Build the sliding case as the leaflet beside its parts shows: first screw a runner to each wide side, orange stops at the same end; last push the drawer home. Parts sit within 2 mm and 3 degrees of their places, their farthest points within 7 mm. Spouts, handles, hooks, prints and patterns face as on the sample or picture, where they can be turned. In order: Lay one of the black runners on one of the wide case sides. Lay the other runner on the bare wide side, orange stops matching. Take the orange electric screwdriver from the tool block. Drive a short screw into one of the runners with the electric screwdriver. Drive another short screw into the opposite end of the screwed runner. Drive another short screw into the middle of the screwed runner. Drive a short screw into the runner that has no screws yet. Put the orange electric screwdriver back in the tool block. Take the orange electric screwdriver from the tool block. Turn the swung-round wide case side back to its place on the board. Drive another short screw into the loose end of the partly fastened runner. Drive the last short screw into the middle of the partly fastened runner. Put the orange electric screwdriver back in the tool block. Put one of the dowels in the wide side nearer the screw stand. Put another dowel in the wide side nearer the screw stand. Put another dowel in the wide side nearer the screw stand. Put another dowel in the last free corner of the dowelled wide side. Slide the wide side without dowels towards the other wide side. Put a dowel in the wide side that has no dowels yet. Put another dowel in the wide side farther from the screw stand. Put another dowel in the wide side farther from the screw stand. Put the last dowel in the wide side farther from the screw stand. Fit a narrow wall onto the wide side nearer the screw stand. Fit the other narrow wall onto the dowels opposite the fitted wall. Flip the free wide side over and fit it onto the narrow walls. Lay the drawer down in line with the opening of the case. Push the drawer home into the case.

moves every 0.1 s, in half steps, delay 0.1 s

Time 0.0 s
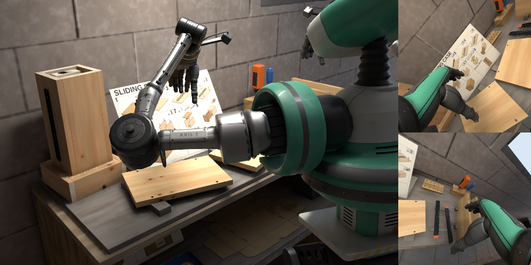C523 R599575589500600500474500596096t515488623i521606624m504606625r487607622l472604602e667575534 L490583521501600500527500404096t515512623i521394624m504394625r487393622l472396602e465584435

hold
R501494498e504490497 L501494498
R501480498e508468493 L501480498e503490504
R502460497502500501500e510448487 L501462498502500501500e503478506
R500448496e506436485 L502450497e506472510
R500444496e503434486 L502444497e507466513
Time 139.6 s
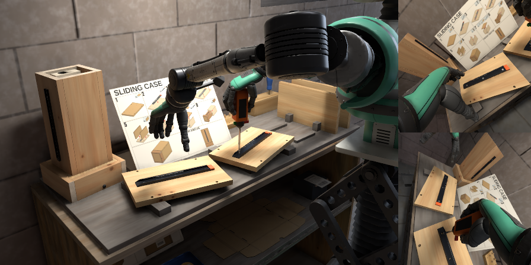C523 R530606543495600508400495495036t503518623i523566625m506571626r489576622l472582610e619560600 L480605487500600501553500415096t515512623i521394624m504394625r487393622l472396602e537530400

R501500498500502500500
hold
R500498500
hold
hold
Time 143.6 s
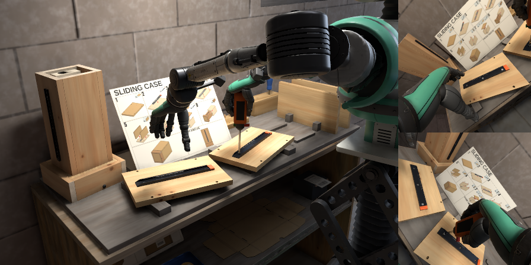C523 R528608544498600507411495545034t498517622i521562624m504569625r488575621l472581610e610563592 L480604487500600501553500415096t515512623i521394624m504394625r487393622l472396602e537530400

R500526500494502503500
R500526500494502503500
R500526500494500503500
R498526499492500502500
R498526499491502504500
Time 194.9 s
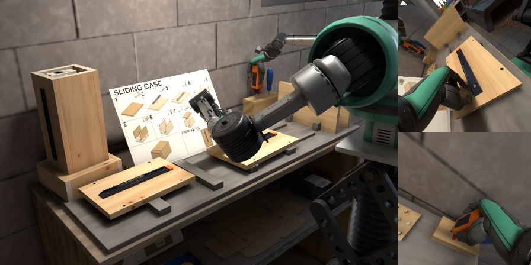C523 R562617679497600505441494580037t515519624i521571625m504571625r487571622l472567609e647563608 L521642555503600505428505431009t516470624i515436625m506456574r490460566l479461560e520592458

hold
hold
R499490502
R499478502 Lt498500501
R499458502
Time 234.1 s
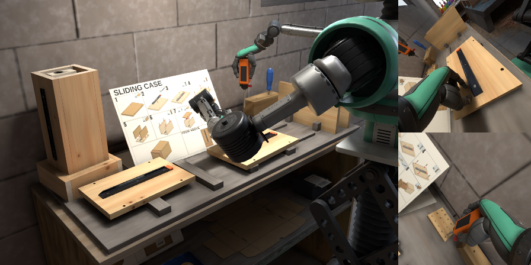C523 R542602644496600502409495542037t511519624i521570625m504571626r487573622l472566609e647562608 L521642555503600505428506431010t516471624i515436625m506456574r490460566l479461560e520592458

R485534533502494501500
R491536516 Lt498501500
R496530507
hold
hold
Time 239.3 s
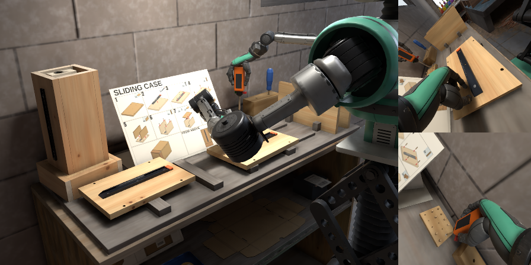C523 R539612651495600502407495538037t510519624i521569626m505571626r487574622l472566609e640565607 L521642555503600505428506431010t515471625i515436625m506456574r490460566l479461560e520592458

hold
hold
hold
R499502502
Lt498502500
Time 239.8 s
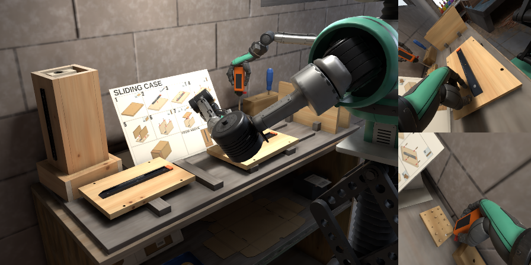C523 R539612651495600502407495538037t510519624i521569626m505571626r487574622l472566609e640565607 L521642555503600505428506431010t515471625i515436625m506456574r490460566l479461560e520592458

R499502502
hold
R499498502
R499492502
R497482501
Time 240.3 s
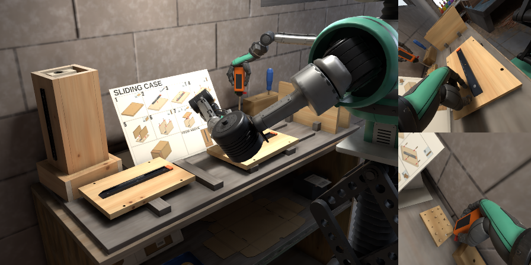C523 R539612651495600502407495538037t510519624i521569626m505571626r487574622l472566609e640565607 L521642555503600505428506431010t515471624i515436625m506456574r490460566l479461560e520592458

R497474501
R497470501
R499470502t502523495m499491497r501498500 Lt498501501
R499480502
hold
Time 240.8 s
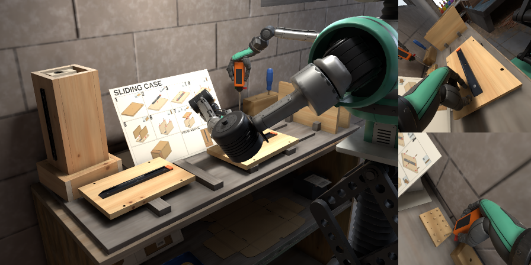C523 R539607650495600502407495538037t510519624i521569626m505571626r487574622l472566609e640563607 L521642555503600505428506431010t515471624i515436625m506456574r490460566l479461560e520592458

hold
hold
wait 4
R500488488500498500500
R500476472
R502476444500494500500 Lt498501500
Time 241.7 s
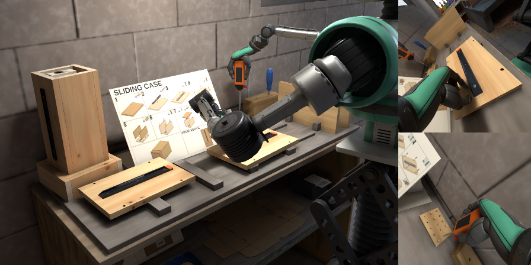C523 R539605650495600502407495537037t510519624i521569626m503571626r488574622l472566609e641563607 L521642555503600505428506431010t515471625i515436625m506456574r490460566l479461560e520592458

R505488420500492500500e535494507
R508498403498490499500e538496506
R506498397498490499500
R505500395498488499500
R505500395498488499500
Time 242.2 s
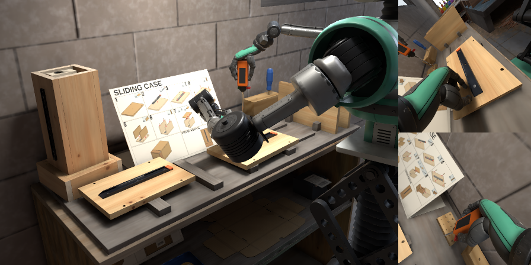C523 R541601629495600502405494531037t510519624i521569626m503571626r488574622l472566609e649562609 L521642555503600505428506431010t515471624i515436625m506456574r490460566l479461560e520592458

R507500396498488499500
R505500395498490499500
R506500397500490500500
R506500397499490502500
R506500397498488499500e491500499
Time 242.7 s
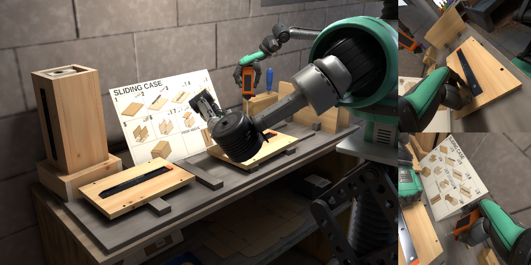C523 R542601604494600501403494522037t510519624i521569626m503571626r488574622l472566609e652563609 L521642555503600505428506431010t515471624i515436625m506456574r490460566l479461560e520592458

R506500397498488499500e482498499
R504498405498490499500
R504500417498492499500
R503500430500492500500
R503504442500494500500
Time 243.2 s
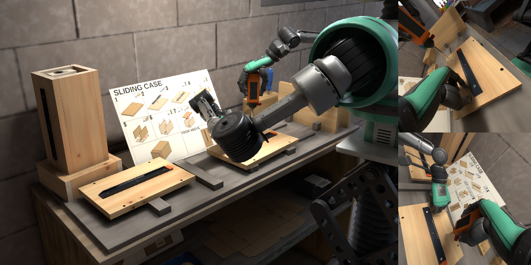C523 R544601577494600500401494513037t510519624i521569626m503571626r488574622l472566609e648564608 L521642555503600505428506431010t515471624i515436625m506456574r490460566l479461560e520592458

R501508462498496499500
R500512477498496499500
R499508490
Lt499500501
hold
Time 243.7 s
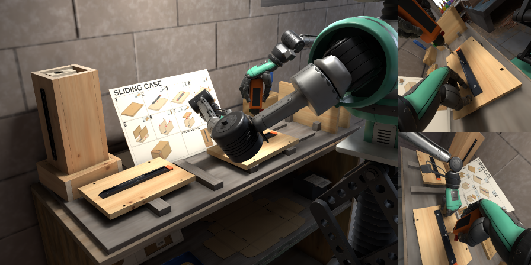C523 R545603565494600499401494509037t510519624i521569626m503571626r488574622l472566609e645566607 L521642555503600505428506431010t515471624i515436625m506456574r490460566l479461560e520592458

hold
R495506504500508500500
R494512506502516501500 Lt499501500
R495512504502518501500
R496508502502514501500
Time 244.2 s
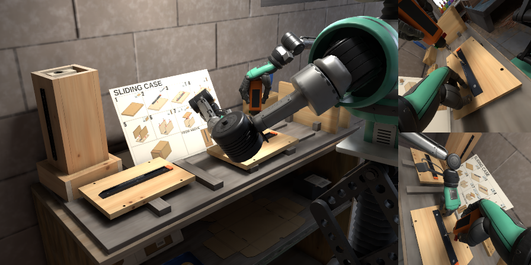C523 R544605566493600500401494516037t510519624i521569626m503571626r488574622l472566609e644567607 L521642555503600505428506431009t515470625i515436625m506456574r490460566l479461560e520592458

R497506501500510500500
R497504501501508498500
R497502501
hold
R498502503
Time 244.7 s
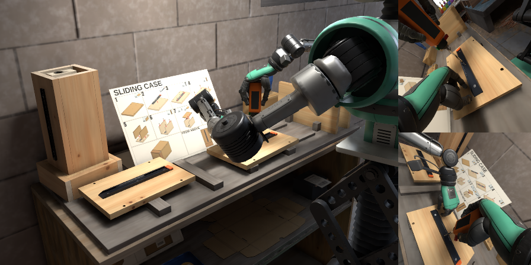C523 R544606566494600501403494523037t510519624i521569626m503571626r488574622l472566609e643568606 L521642555503600505428506431009t516471624i515436625m506456574r490460566l479461560e520592458

hold
hold
hold
R499498502
R498494503
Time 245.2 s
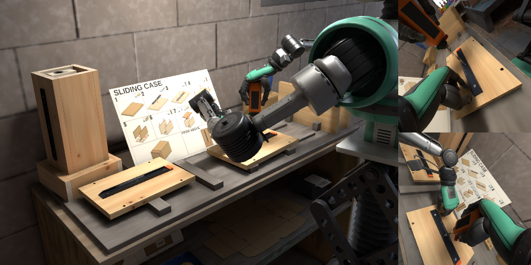C523 R544606566494600501403494523037t510519624i521569626m503571626r488574622l472566609e643568606 L521642555503600505428506431009t515471624i515436625m506456574r490460566l479461560e520592458

R496494502 Lt498501501
hold
hold
hold
Rt500523495i500489497m501491497r499498500
hold
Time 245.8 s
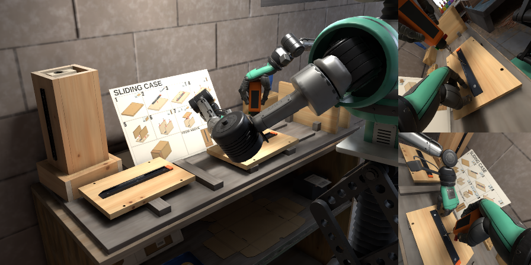C523 R544605566494600501403494523037t510519624i521569626m503571626r488574622l472566609e642568606 L521642555503600505428506431009t515470625i515436625m506456574r490460566l479461560e520592458

R499500502
R500500500500496500500 Lt499502500
R500502500
R499504502500500500500
R499504502500504500500
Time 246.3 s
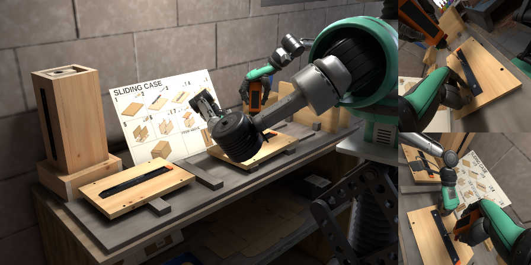C523 R544605566494600501402494521037t510518624i522569626m504571626r487574622l472566609e643568606 L521642555503600505428506431010t515471624i515436625m506456574r490460566l479461560e520592458

hold
hold
hold
R496504502498506499500
R496506502498514499500r500497499
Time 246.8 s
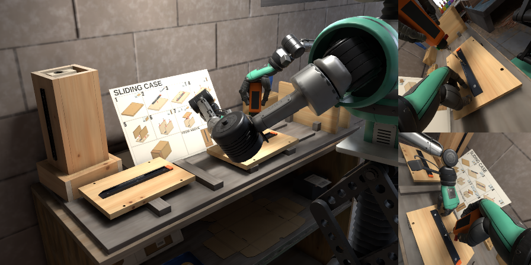C523 R544606566494600501403493523037t510518624i522569626m504571626r487574622l472566609e643569606 L521642555503600505428506431010t516471624i515436625m506456574r490460566l479461560e520592458

R496506502498524499500 Lt498501501
R496506502498530499500e478502494
R496506502500534500500
R494502503500538500500
R494502503501536498500
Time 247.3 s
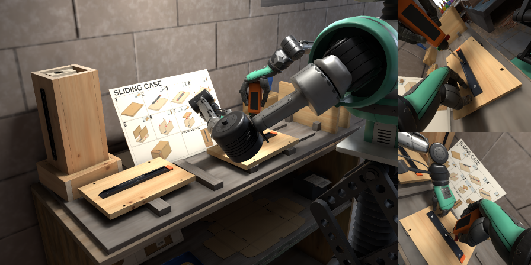C523 R544607566494600502410494543037t510518624i522569626m504571626r487574622l472566609e638569605 L521642555503600505428506431009t515471625i515436625m506456574r490460566l479461560e520592458

R495502504501534498500
R497502505500528500500
R497502505500522500500
R498502503 Lt499502500
R500502504
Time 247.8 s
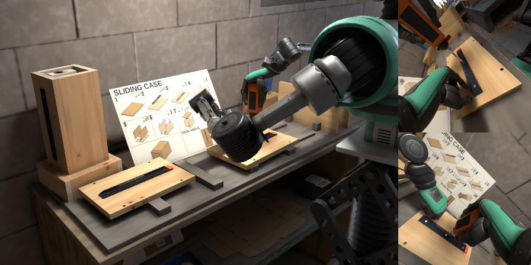C523 R543607567494600503425494566037t510518624i522569626m504571626r487574622l472566609e631571602 L521642555503600505428506431009t515470625i515436625m506456574r490460566l479461560e520592458

hold
hold
hold
R497500501500506500500
R496498500500514500500
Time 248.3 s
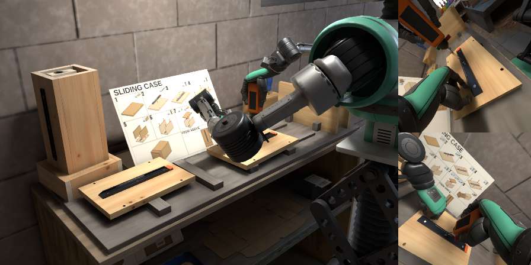C523 R543607567495600503426494567037t510518624i522569626m504571626r487574622l472566609e631571602 L521642555503600505428506431010t515471624i515436625m506456574r490460566l479461560e520592458

R493498500500522500500
R494500503501530498500e467500486
R495500504501536498500
R497500505500538500500
R497500505500536500500
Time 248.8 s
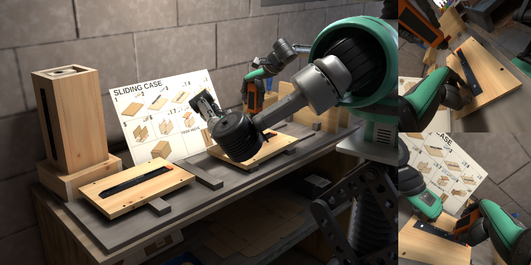C523 R543607567496600505442494581037t510518624i522569626m504571626r487574622l472566609e624572599 L521642555503600505428506431010t515471624i515436625m506456574r490460566l479461560e520592458

R497500505500532500500e470492485
R497500505500528500500e474482492
R497500505501522498500
R500500504t502523495r501498500e489486498
Re498482503
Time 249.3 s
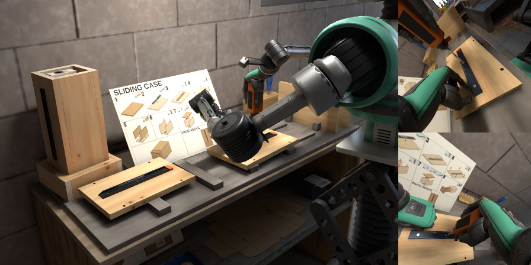C523 R542607568497600506467493594037t509518624i522569626m504571626r487574622l472566609e617571596 L521642555503600505428506431010t515471624i515436625m506456574r490460566l479461560e520592458

hold
Lt498501501
hold
R498500503
hold
hold
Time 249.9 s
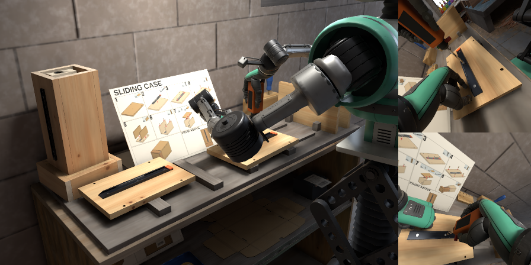C523 R543606568497600506468493594037t510518624i522569626m504571626r488574622l472566609e617569596 L521642555503600505428506431009t515470624i515436625m506456574r490460566l479461560e520592458

R500500504500502500500
hold
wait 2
R499502502t504534490i498484495m500489496r500496499 Lt499502501
R499510502t505542485i498479493m500486495r500494499
R499516502t506543484
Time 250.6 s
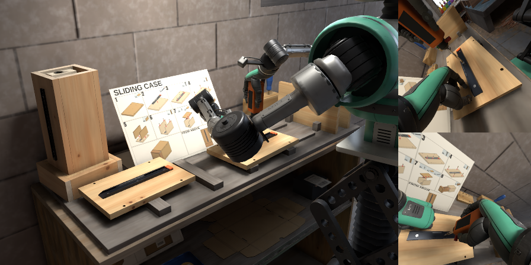C523 R543607568497600506468494595036t510519624i522569626m504571626r488574622l472566609e617569596 L521642555503600505428506431009t515470625i515436625m506456574r490460566l479461560e520592458

R498522503t506543484i499478493m500485495
R498526503
R498530503t509543484m500486496r500494498
Lt500502500
hold
